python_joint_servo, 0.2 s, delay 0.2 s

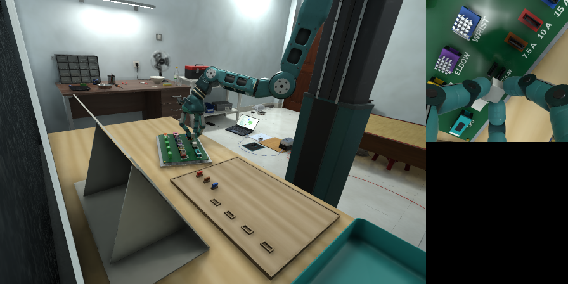R joints 43 4 94 26 -67 139, 386 -227 67, 0 2 -100, -100 10 0, 16, tips 0 -16 151, 14 8 152, -14 8 152. Torso joints 801. Base. Camera 681 582 400, -40 -83 -39, -91 41 7
arm.servo_j([0.759, 0.074, 1.634, 0.456, -1.169, 2.425])
arm.gripper.move(0.016)
arm.move_thumb(0.000, -0.016, 0.151)
arm.move_index(0.014, 0.008, 0.152)
arm.move_middle(-0.014, 0.008, 0.152)
torso.move(0.801)
base.move(0.000, 0.000, 0.000)

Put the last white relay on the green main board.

arm.servo_j([0.756, 0.076, 1.591, 0.447, -1.120, 2.415])
arm.gripper.move(0.001)
arm.move_thumb(0.000, -0.003, 0.145)
arm.move_index(-0.003, -0.003, 0.142)
arm.move_middle(0.004, -0.004, 0.142)
